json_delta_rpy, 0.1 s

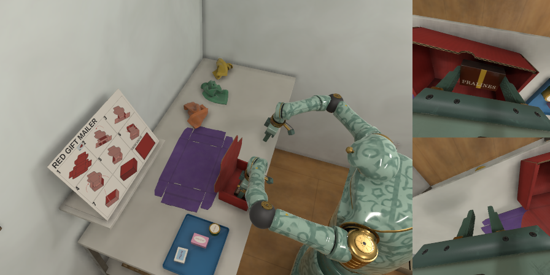R 568 -248 142, 25 0 -97, 0 100 0, 30. L 567 35 51, 21 1 -98, -3 100 0, 84. Base. Camera 347 818 1296, 32 -59 -74, -88 -47 0

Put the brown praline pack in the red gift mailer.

{"left": {"position": {"x": 0.4, "y": 0.2, "z": -9.7}, "grip": 0.68}}
